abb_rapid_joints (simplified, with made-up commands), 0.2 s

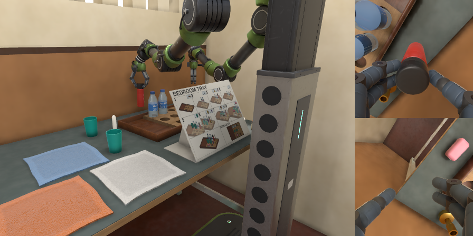R joints 14 40 79 -21 -84 -151, 704 -412 184, 0 0 -100, -69 73 0, 51, tips 0 -35 145, 12 34 147, -12 34 147. L joints -21 57 48 -31 -82 -127, 769 9 196, -1 -1 -100, 83 56 -2, 35, tips 0 26 145, 12 -26 146, -12 -26 146. Torso joints 597. Base. Camera -427 836 448, 69 -66 -31, -69 -72 0
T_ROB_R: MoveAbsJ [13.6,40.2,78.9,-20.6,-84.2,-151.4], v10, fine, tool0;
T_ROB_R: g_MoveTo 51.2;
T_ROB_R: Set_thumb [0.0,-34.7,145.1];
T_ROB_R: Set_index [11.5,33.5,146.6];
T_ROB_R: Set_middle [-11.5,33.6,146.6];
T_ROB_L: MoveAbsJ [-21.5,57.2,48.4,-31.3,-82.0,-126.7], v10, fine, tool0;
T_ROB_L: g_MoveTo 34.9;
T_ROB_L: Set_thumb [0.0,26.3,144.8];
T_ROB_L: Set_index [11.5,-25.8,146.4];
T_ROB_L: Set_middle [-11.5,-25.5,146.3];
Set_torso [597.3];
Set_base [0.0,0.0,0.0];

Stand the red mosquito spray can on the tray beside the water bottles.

T_ROB_R: g_MoveTo 51.4;
T_ROB_R: Set_thumb [0.0,-34.6,145.2];
T_ROB_R: Set_index [11.5,33.6,146.5];
T_ROB_R: Set_middle [-11.5,33.2,146.5];
T_ROB_L: MoveAbsJ [-25.1,59.1,45.9,-32.7,-83.4,-123.4], v150, fine, tool0;
T_ROB_L: g_MoveTo 20.2;
T_ROB_L: Set_thumb [0.0,12.2,140.7];
T_ROB_L: Set_index [11.5,-13.7,142.8];
T_ROB_L: Set_middle [-11.5,-14.4,143.3];
